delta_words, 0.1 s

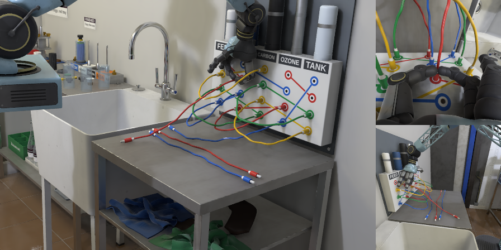R 195 381 1797, -8 94 33, -67 -30 68, 0, tips 0 -14 160, 30 102 173, 0 9 162, -30 101 173. Base. Camera 1436, 1 30 95, 100 -5 0

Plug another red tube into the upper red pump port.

R right 1 up 1 tipnear 1 cw 1 tipleft 1t500522484i500498501m500469476r500498501 B500500500
